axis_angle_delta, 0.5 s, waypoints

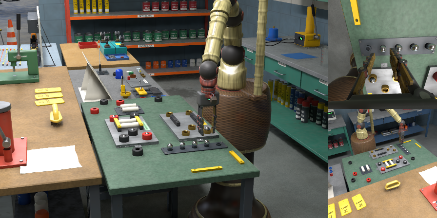R 370 460 80, -1 -2 -100, 100 -5 -1, 44. Base. Camera 1176 2330 832, -29 -91 -31, -95 31 0

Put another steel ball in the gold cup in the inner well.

position: 0.3 0.6 -1.1; rotation: 0.92 -0.39 -0.04 0.5
base: 0.0 0.0 0.0
